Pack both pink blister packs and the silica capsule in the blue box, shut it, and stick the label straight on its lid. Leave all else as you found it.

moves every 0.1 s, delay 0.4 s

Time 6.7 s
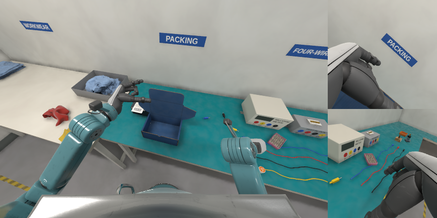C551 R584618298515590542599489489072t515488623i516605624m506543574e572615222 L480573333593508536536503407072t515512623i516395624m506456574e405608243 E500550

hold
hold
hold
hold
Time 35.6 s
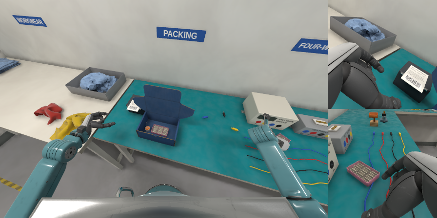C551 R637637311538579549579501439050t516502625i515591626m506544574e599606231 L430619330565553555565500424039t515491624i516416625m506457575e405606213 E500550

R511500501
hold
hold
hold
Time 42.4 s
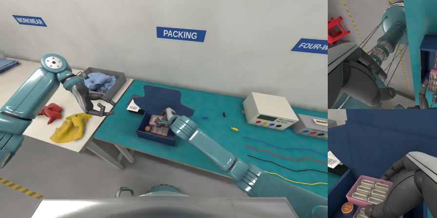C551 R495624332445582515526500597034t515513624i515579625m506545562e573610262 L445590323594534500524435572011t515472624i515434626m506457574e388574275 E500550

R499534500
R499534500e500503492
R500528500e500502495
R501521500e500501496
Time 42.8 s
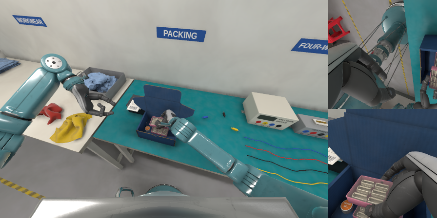C551 R495629332445582515526500596034t515513624i515579625m506545562e573610260 L445590323594534500524435572011t515472624i515434626m506457574e388574275 E500550

R500513499
R500507500
R500503500
hold
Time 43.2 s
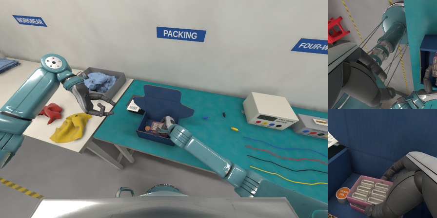C551 R494643332445582515526500596034t515513624i515579625m506545562e573612257 L446590323594534500524435572011t515472624i515434626m506457574e388574275 E500550

hold
R500501500t501508499i501492499
Rt500503500i500497500
R500500500t500499500i500501500
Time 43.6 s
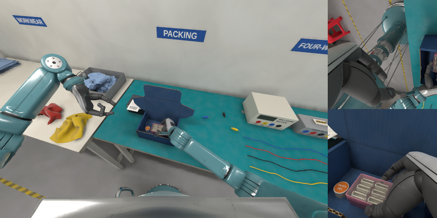C551 R494647332444582515526500596034t515513624i515579625m506545562e573612256 L445590323594534500524435572011t515472624i515434626m506457574e388574275 E500550

R500497500t500499500i500501500
R500492500t500498500i500502500
R500485500t500498500i500502500
R501475500t500494500i500506500m500500502
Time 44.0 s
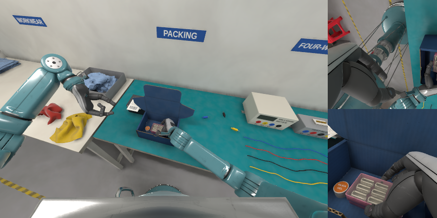C551 R494647332444582515526500596034t516513624i515579625m506545562e573612256 L446590323594534500524435572011t515472624i515434626m506457574e388574275 E500550

R503466500t500491500i500510500m500499506
R509461497500500502500t500493500i500508500m500498507e512495508
R518461494501500504500m500499508
R531465490502500506500m500500506
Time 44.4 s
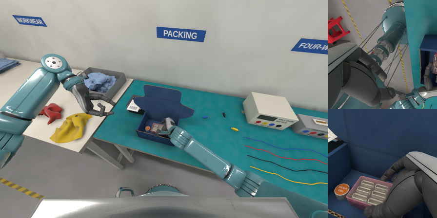C551 R494645332445582515526500596037t516511624i515581625m506545562e573612256 L446590323594534500524435572011t515472624i515434626m506457574e388574275 E500550

R541471486502499509500
R549476483503499511500m500500502
R554479482503500512500e562476466
R555480484503500512500m500500501e563466466
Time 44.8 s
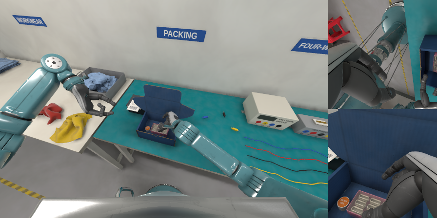C551 R497630331443581516526500596049t515503624i515591625m506543568e578610258 L446590323594534500524435572011t515472624i515434626m506457574e388574275 E500550

R554481490503500511500e558458469
R550483503503499510500
R546486515503499509500
R541489526502500507500
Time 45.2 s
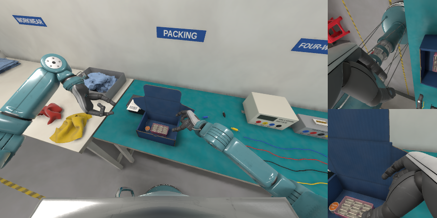C551 R515618325433572518526500597050t515502624i515591625m506543573e600604247 L445590323594534500524435572011t515472624i515434626m506457574e388574275 E500550

R534491530501500505500
R525493526501500503500
R517496518501501502500
R508498509
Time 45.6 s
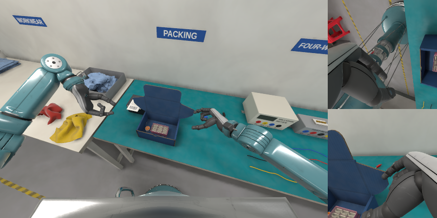C551 R537610324422559520525500597050t515502624i515591625m506543574e621586238 L445590323594534500524434572011t515472624i515434626m506457574e388574275 E500550

hold
R500500500
hold
hold
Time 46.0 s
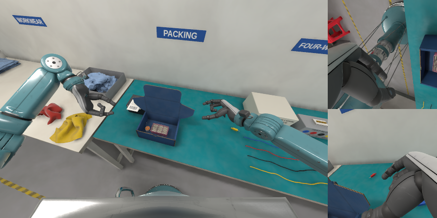C551 R550606335418553522525500597050t515502624i515591625m506543574e627576243 L445590323594534500524435572011t515472624i515434626m506457574e388574275 E500550

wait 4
R500501499 B500504496
B500515485
B500530470
R497499500 B500543456
B500552448
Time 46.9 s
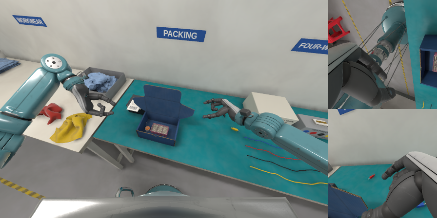C551 R551605336418553522526500597050t515502624i515591625m506543574e627576243 L446590323594534500524435572011t515472624i515434626m506457574e388574275 E500550

B501554445
B501551448
B501543456
B501531468
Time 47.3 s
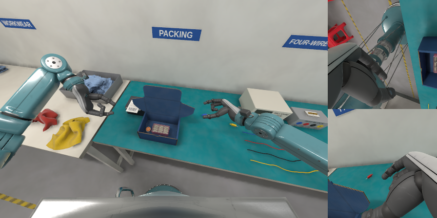C551 R551606335418553522526500597050t515502624i515591625m506543574e624576240 L445590323594534500524435572011t515472624i515434626m506457574e386574277 E500550

B500515483
hold
hold
hold
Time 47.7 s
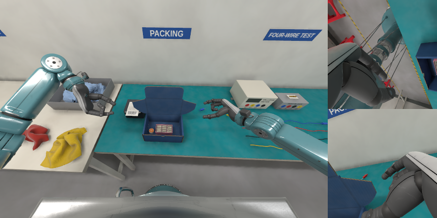C551 R551606335418553522526500597050t515502624i515591625m506543574e627576243 L446590323594534500524435572011t515472624i515434626m506457574e389574275 E500550

hold
hold
hold
R500500501 L501500501
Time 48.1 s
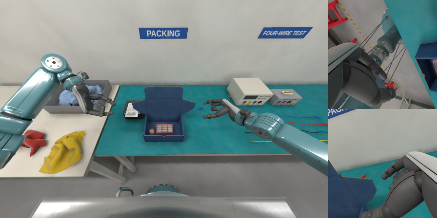C551 R551606336418553522526500597050t515502624i515591625m506543574e626576243 L445590323594534500524435572011t515472624i515434626m506457574e388574275 E500550

R500500507 L504500505e501496504
R499500513 L509500510e503491509
R500500519500499500500 L516500519e509488517
R499500521 L523500526e515485524
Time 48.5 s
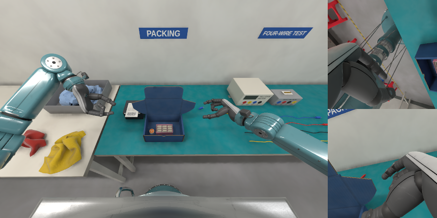C551 R551606335418553522526500597050t515502624i515591625m506543574e627576243 L445590323594534500524435572011t515472624i515434626m506457574e388574275 E500550

R500500520 L530500533500499500500e522481530
R500500516 L533499537e528478533
R500499509 L531499535e530477530
L526500531501499501500e529480524
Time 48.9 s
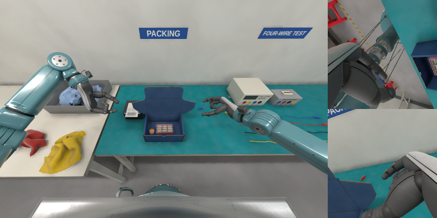C551 R551606340418553521525500597050t515502624i515591625m506543574e626577247 L449590328594534500524435572011t515472624i515434626m506457574e390571280 E500550

R500500500500500500500 L519499522e524486517
R500500500 L512500514
L506500507
hold
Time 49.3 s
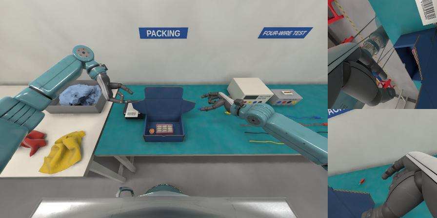C551 R550605347418553521525500597050t515502624i515591625m506543574e624578252 L461590340594534500523435572011t515472624i515434626m506457574e401562293 E500550

hold
hold
hold
hold
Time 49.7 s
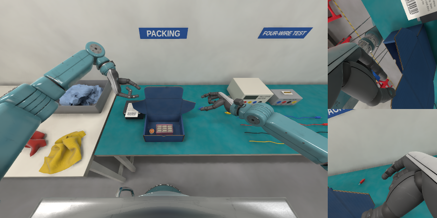C551 R550606347418553521525500597050t515502624i515591625m506543574e624578252 L468590349594534500524435572011t515472624i515434626m506457574e409558298 E500550

R502500500
hold
hold
hold
Rt500506500i500495500 L504500500t500504501i500496500
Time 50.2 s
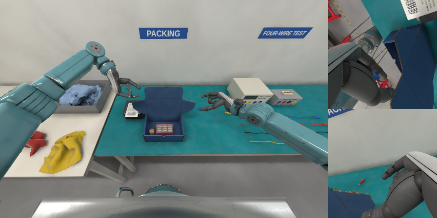C551 R550606347418553521525500597050t515502624i515591625m506543574e624578252 L468590349594534501523434572011t515472624i515434626m506457574e409558298 E500550

Rt500511500i500489500 L509500500
Rt500512500i500488500 L516500500t500504500
Rt500511500i500489500 L520500501501500500500
Rt500510500i500488500 L521500501505501500500
Rt500509500i500488500 L519500500510503500500
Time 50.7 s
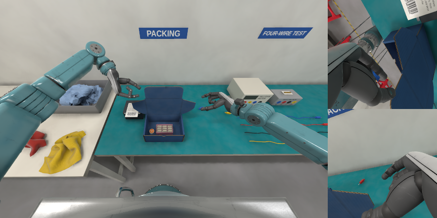C551 R551606347418553521525500597048t515503624i515590625m506543574e624577252 L469590349594534501523434572012t515472624i515434626m506457574e410558298 E500550

Rt500509500i500492500 L513500500516506500500
Rt500509500i500494500 L506500499521507500500
Rt500501499i500496499 L502501496525507500500
Rt500507498i501488497m500500498 L500502492527506500500
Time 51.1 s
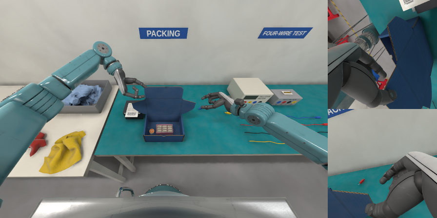C551 R551606347418553521525500597030t515515624i515577626m506543574e624577252 L475590350594534501524433571017t515476624i515431626m506457574e413559300 E500550

Rt500502500i500499500m500500501 L500502487529504501500
Rt500506499i500495499m500500499 L500503483529502501500
Rt501511498i502492498m500500497 L500505481529501500500t499499500e467506473
Rt500499500i500502500m500500501 L500507482529501500500
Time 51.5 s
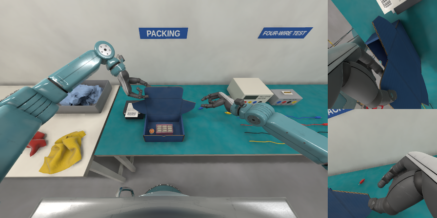C551 R551606347418553521525500597013t515526624i515566625m506543574e624577252 L480590349594534502530416545017t515476624i515431626m506457574e407560297 E500550

Rt499496501i499506501 L500508482529501500500
Ri498509502m500500502 L500510484529500500500t497497500
R500500501i499504501m500500501 L500511486530500500500t496496500
L500512488530500500500t495495500i501499500
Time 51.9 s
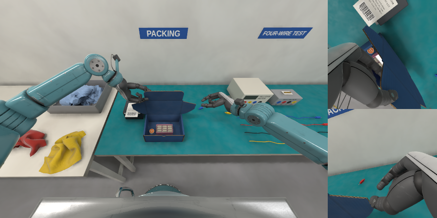C551 R551606347418553521525500597004t516532623i516559624m506543573e624577252 L480591343594532514532405505019t517477624i515431626m506457574e394563287 E500550

L501513490529500500500t494494499e494529470
L501514492529500500500e502542465
L501515494530500500500t493494499e509549458
L501516496530500501500t494495499e516551453
